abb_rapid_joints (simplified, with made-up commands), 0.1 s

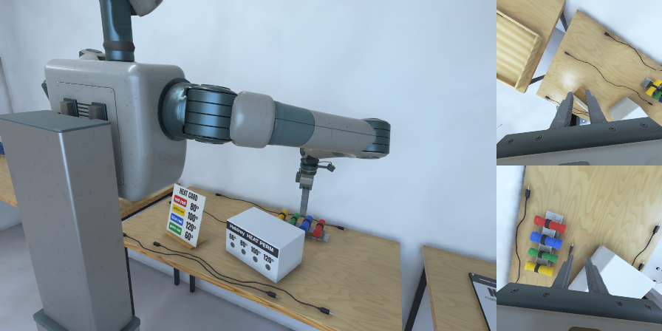R joints 79 47 -103 92 -99 70 -54, 619 -326 187, -1 0 -100, -98 -18 1, 30. L joints 107 48 -111 112 -82 78 -80, 563 267 392, 0 0 -100, 63 -77 0, 30. Torso joints 923. Base. Camera -420 -574 739, 84 42 -33, 46 -89 5
T_ROB_R: MoveAbsJ [78.9,47.2,-102.8,91.5,-98.6,69.6,-53.8], v10, fine, tool0;
T_ROB_R: g_MoveTo 30.3;
T_ROB_L: MoveAbsJ [107.2,48.4,-111.5,111.8,-82.4,78.0,-80.1], v10, fine, tool0;
T_ROB_L: g_MoveTo 30.1;
Set_torso [923.4];
Set_base [0.0,0.0,0.0];

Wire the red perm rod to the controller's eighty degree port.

T_ROB_R: MoveAbsJ [76.1,44.8,-102.9,88.0,-100.1,67.1,-51.6], v150, fine, tool0;
T_ROB_L: MoveAbsJ [101.1,49.7,-113.8,107.8,-88.0,73.2,-73.4], v400, fine, tool0;
